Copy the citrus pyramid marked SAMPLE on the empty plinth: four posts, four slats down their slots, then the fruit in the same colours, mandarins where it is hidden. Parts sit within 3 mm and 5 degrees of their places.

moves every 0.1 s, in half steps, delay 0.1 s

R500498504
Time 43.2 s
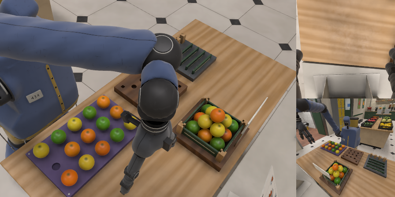C550 R511664327500600500561500579152t500408677i515590678m485590678e406597367

B499504501
B498513504
B495525508
R502496508 B492537512
B490547516
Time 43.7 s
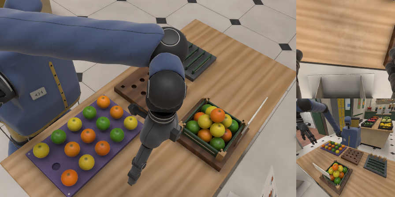C550 R519664339500600500559500581152t500408677i515590678m485590678e413597377

B489555518
B488560520
B487562521
B487562520
B488558519
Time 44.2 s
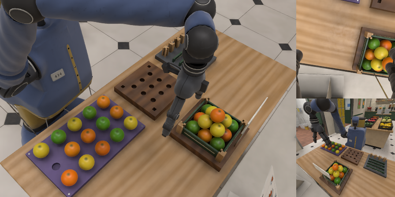C550 R541664380500600500553500585152t500408677i515590678m485590678e433597409

B489552517
B491543514
B494531510
B497519507
hold
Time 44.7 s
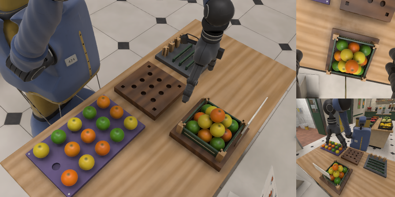C550 R553664405500600499549501587152t500408677i515590678m485590678e443597429

hold
hold
hold
hold
hold
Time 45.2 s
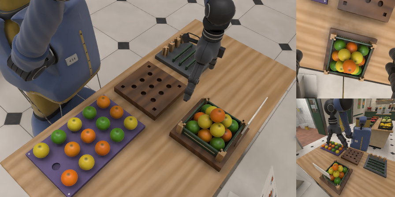C550 R554664406500600500549500587152t500408677i515590678m485590678e445597431

hold
hold
hold
Re504498484
Re501492473
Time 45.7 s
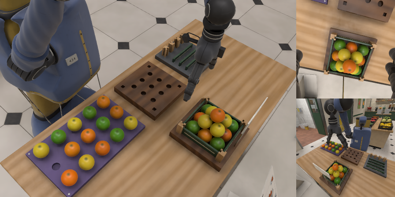C550 R554664406500600500549500587152t500408677i515590678m485590678e445596430

R499500502e499488465
Re498486462
Re497482457
Re496478454
Re496476454
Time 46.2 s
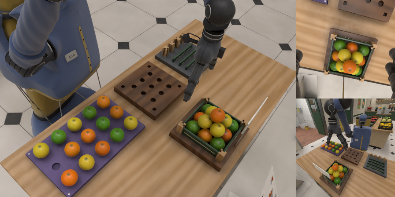C550 R554664406500600499549501587152t500408677i515590678m485590678e443591420

Re498476455
Re499478456
R499498502e500478459
Re501478462
Re503478463
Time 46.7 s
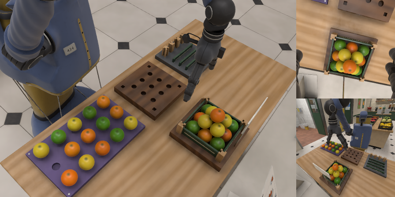C550 R554664406500600499549501587152t500408677i515590678m485590678e441585412

R498496503e504482468
R498496503e503486474
Re505490480
Re506492485
hold
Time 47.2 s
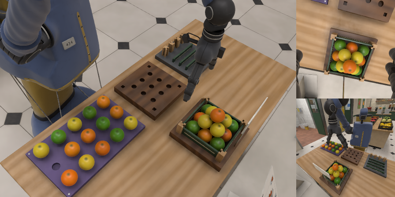C550 R554664406500600500549500587152t500408677i515590678m485590678e441579404

hold
R499496502
hold
hold
R500496504t500501500i500499500m500499500
R501490514t500509500i500491500m500491500
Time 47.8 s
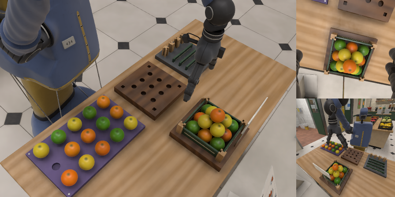C550 R554664406500600500549500587152t500408677i515590678m485590678e441579404

R500488528500498500500t500512500i500488500m500488500e503486523
R504498555500492500500t500511500i500489500m500489500e503482531
R506510584500488500500t500509499i500490499m500490499e509492521
R508528608500482500500t500507500i500489500m500489500e517506510
R509538622503478499500t500506500i500489500m500489500e525512505
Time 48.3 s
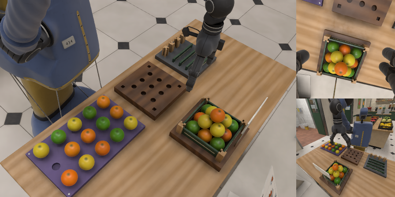C550 R555665420500600500543501590128t500423677i515574678m485574678e442576410

R508544628503474499500t500506500i500489500m500489500e532514509
R509542631503472499500t500507500i500489500m500489500e543520506
R509544631503470499500t500507500i500489500m500489500e551526508
R510544629504470500500t500508500i500489500m500489500e552524518
R509544631504470500500t500509500i500489500m500489500e552520529
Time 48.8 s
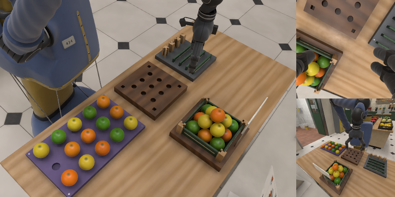C550 R557676450499600500522500598104t500432677i515559678m485559678e450579413

R509542631503468499500t500509500i500488500m500488500
R508544633503468499500t500509500i500488500m500488500
R510544632504468500500t500509500i500488500m500488500
R511544630504468500500t500509500i500488500m500488500e556522559
R510544629503468499500t500511500i500488500m500488500e554520567
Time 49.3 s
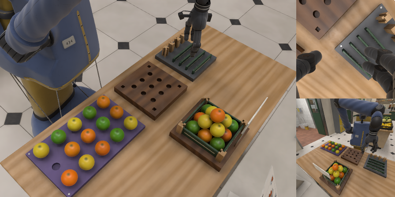C550 R560690487498600502490498599071t500447677i515540678m485540678e467584430

R509544631503470499500t500511500i500494500m500494500e555524570
R509544631503472499500t500512500i500494500m500494500e556528573
R509544631502474501500t500512500i500496500m500496500e553530578
R509542627502476501500i500499500m500499500e549532580
R508538612503480499500t500506498i500493498m500493498e540530571
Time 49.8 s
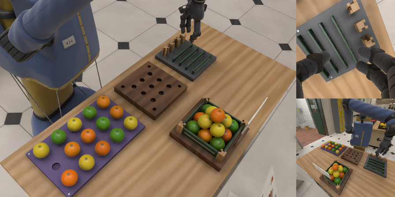C550 R562701518496600502466497594046t500462677i515530678m485530678e478589447

R505530592503486499500t500504500i500499500m500499500e531528559
R503520564503492499500t500505499i500496499m500496499e523520541
R502510538503494499500t500511497i500494498m500494498e515514522
R500502516t500501500i500501500m500501500
Ri500503501m500503501
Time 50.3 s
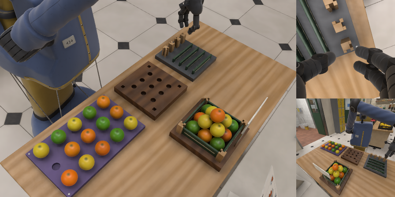C550 R564709540495600502455496589027t500474675i515524677m485524677e485595463

R497498501
hold
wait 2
R497496501
hold
R499496502
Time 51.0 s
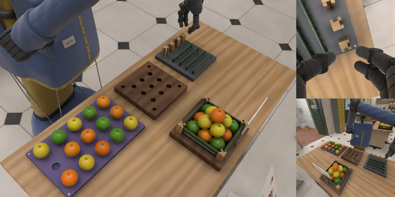C550 R564709541495600503455495589035t500470676i515528678m485528678e485595462

R499496502
hold
hold
R497504498
R495514497
R493530496
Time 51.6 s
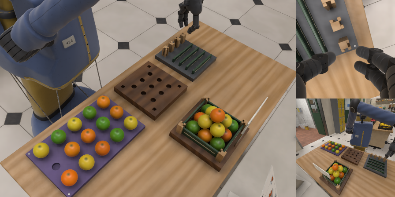C550 R564711540495600503455495589035t500470676i515528678m485528678e486595462

R493542496
R495548497
R497546498499502497500
R497534501
R497518501500500500500
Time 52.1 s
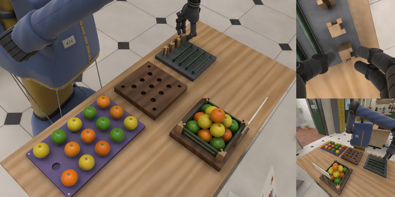C550 R563722540496600503455496589035t500470676i515528678m485528678e491601459

R497508501
hold
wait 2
Rt500508500i500492500m500492500
Rt500511500i500488500m500488500
Rt500512500i500488500m500488500
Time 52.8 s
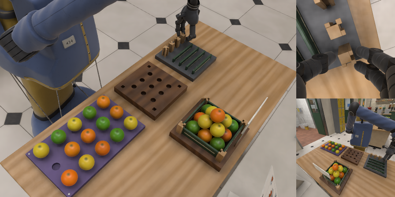C550 R563724540496600503455496589033t500472676i515527678m485527678e491602459

Rt500502499i500498499m500498499
Rt500505498i500496498m500497498
Rt500509496i500492496m500495497
R500494500t500510496i500491497m500493498
R500486500t500509497i500490497
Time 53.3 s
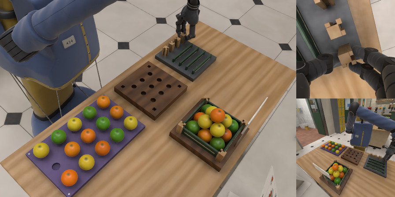C550 R563724540496600503455496589015t500481676i515520678m485516676e491602459

R497478501
R497468501i500489497e486484504
R497454498t500508497i500488496m500499500e481476505
R496438495e476472502
R491426479e467464489
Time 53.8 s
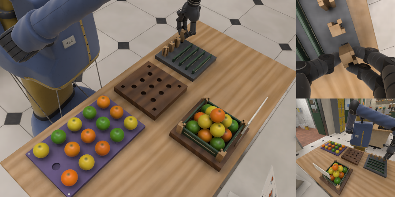C550 R563717539496600503455496589011t500482675i515520678m485511675e488598460

R483416453e455456470
R475422426e447454447
R468442402e445460426
R464464385e449470412
R461482382e452480406
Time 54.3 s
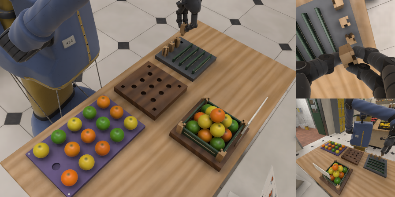C550 R557698521497600503455496589010t500482675i515520678m485510675e473585443

R459496381e454486407
R459506381e453492412
R461512382e454496414
R460518383e455500417
R462520384e455502422
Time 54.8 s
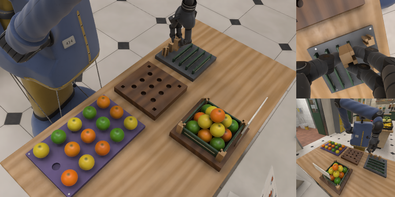C550 R546698489496600504455495589010t500482675i515520678m485510675e459583418

R462524384e453506425
R462524384497500501500e452508427
R462524384e451510431
R461524386e449510435
R461524386e449512437
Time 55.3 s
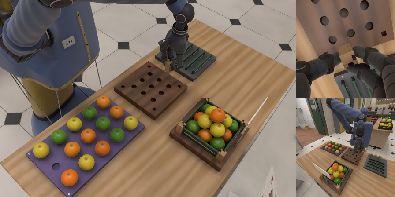C550 R536705457496600504455495589010t500482675i515520678m485510675e444585397

R464524385497502501500e449512439
R463524387e449514444
R466520398e456526439
R469516412t500508498i500487496m500499500e468540431
R478514437e478532449
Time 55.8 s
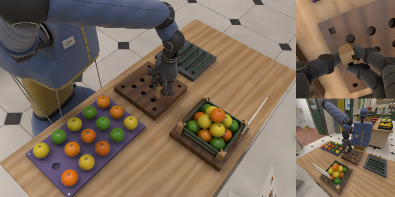C550 R526712428496600504456495589010t500482675i515520678m485510675e431591380

R487512465
R493506487i500486495m500499500
hold
hold
hold
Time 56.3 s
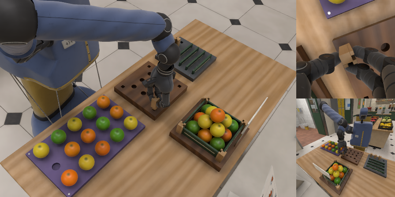C550 R524714420496600503456495590010t500482676i515520678m485509675e429593377

hold
hold
R502496505
hold
hold
hold
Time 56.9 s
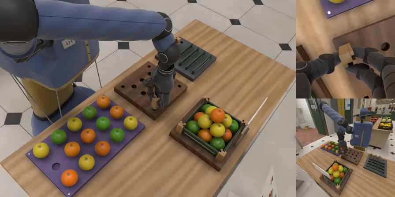C550 R524714421496600503456496590010t500482676i515520678m485509675e430593377

R500498504
R501500507503502504500
R502504508502504505500
R502508505
R501508503
R499508502
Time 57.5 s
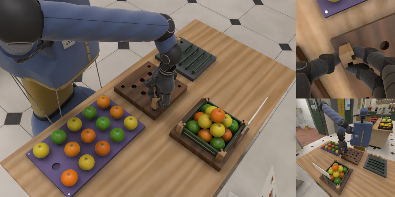C550 R525716421494600504458494590010t500482676i515520678m485509675e432594377

R498508503
R498508503
R499508502
R499508502
R499510502
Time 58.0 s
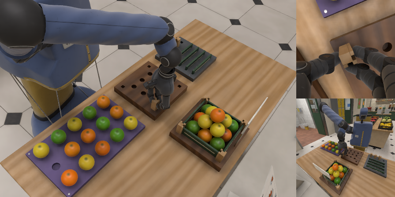C550 R524719421494600504457494590010t500482676i515520678m485509675e433596376

R501510503
R501506503
hold
R498498503
hold
R501498503
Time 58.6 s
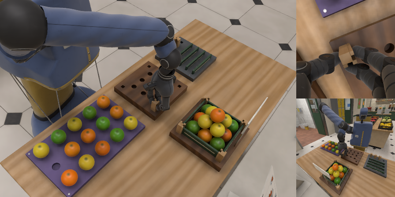C550 R524720421494600504457494590009t500482676i515520678m485509675e434596376

hold
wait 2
R498496503t500505499i500492498
Rt500501500i500499500
R501492503t500499500i500501500m500501500
R501486503t500497499i500502499m500503500
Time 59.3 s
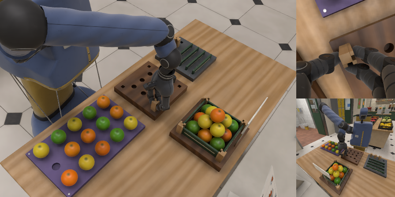C550 R525720421494600504457494590011t500482677i515521679m485509675e434596376

R501472503t500496499i500503499m500505500
R500460504t500493500i500507500m500511501
R500450521500496500500t500491500i500508500m500514502
R504450541500492500500i500504500m500513502
R512462580500484500500t500496500m500509502e523476541
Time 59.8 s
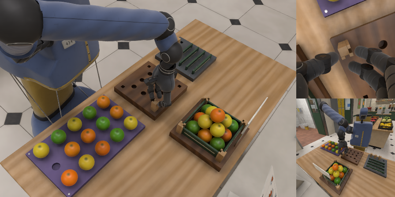C550 R525713423494600504456494590026t500474676i515527678m485518676e431593378

R517480613501476498500e542478551
R519494630501468498500m500503501e555484556
R517500636501462498500e559490558
R517506636502458497500e561494562
R516508638504456497500e560496564
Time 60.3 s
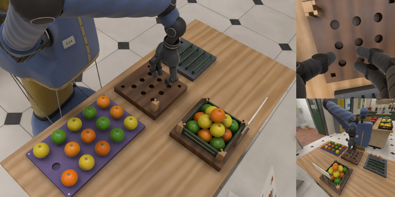C550 R529708451494600502436494577035t500470676i515529678m485527678e443587393

R516508638504456497500e563498568
R519508637504458497500e562500569
R517508636504460497500e560500573
R515508632504462497500e555502574
R514506618504470497500e548506566
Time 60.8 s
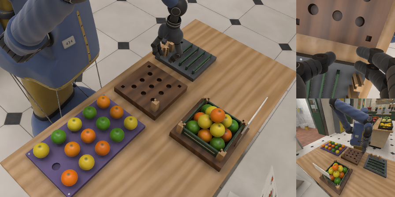C550 R534711490495600502410495543035t500470676i515528678m485528678e462585418

R512504596504478497500e539508554
R508504567504486497500e528508536
R505502544503492499500e519506520
Re510506506
R499498506
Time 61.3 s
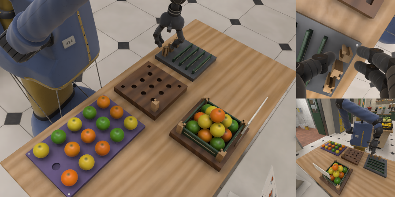C550 R537712509495600502404495529035t500470676i515528678m485528678e468586429

R499498502
hold
hold
hold
R497500501
hold
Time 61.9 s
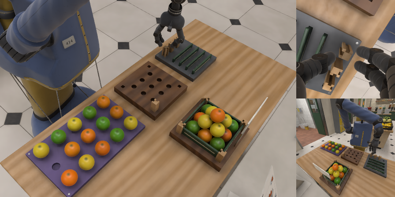C550 R537712509495600503404495529035t500470676i515528678m485528678e468586428

hold
hold
R499508502
R498522499
R498538499
R500546500501500498500
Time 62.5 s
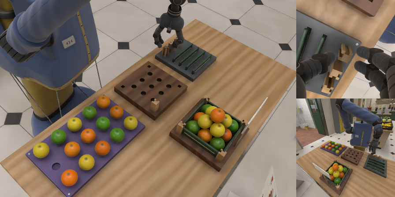C550 R536715509495600503404495529035t500470676i515528678m485528678e469587428

R499540502
R498526503e513512501
R498512503
hold
hold
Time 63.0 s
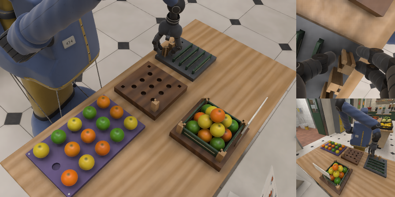C550 R536724508496600503404495529035t500470676i515528678m485528678e473591427

hold
Rt500507500i500491500m500492500
Rt500511500i500488500m500488500
Rt500511500i500488500m500488500
Rt500501500i500498500m500498500
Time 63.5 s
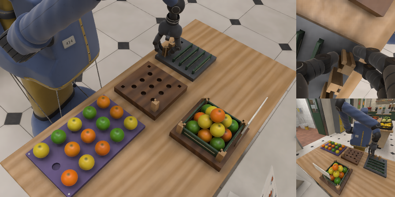C550 R536724508496600504404495529020t500478676i515520678m485520678e473591427

Rt500504498i500497498m500496498
Rt500508496i500495497m500492496
Rt500511496i500493497m500491496
Rt500509497
R501494503i500497499m500490496
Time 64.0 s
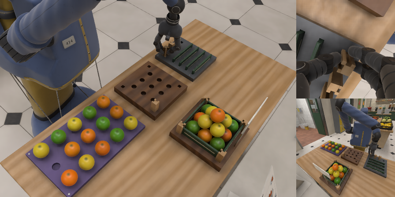C550 R536724508496600504404495529012t500482675i515512675m485520678e473591427

R501488503i500498500m500488497
R499478502
R498468503
R491462492
R476462473t500508498i500499500m500488496
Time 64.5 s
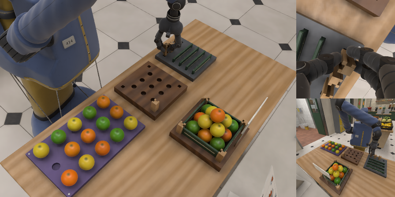C550 R536718508496600503404495529011t500482675i515510675m485520679e470588426

R457470446e450480454
R437482421e435482431
R430492412t500509497i500498500m500487496e434488422
R435496420e440494427
R452500443
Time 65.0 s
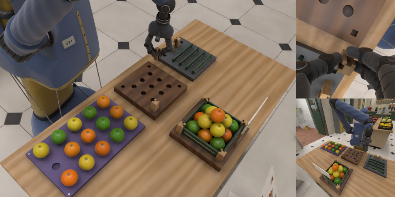C550 R521713488497600504404496529009t500482676i515508675m485520679e453584408

R470504467m500486495
R486504485
R496502495497500501500
R499500502
hold
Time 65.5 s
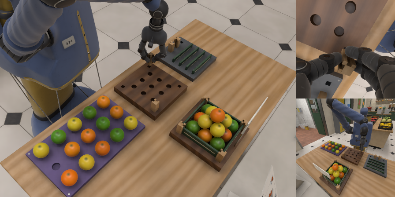C550 R517715483496600503404495529009t500482676i515508675m485520679e450584404

hold
R497498501501500503500
R496500500504500505500
R497504501505498503500
R497508501
